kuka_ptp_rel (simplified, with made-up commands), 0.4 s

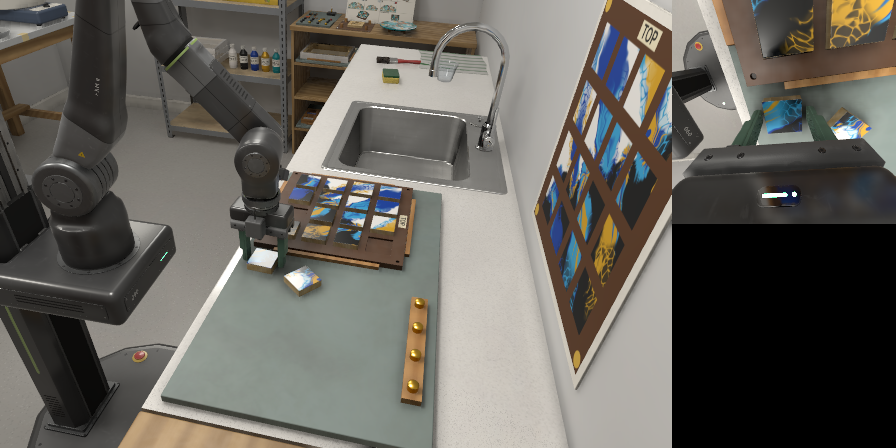R joints -8 29 109 0 43 -78, 436 -11 35, 0 0 -100, 100 -7 0, 63. Torso joints 487. Base. Camera 676 -714 642, -11 81 -58, 98 17 5

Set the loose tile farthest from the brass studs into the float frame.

GRIP(39.7)
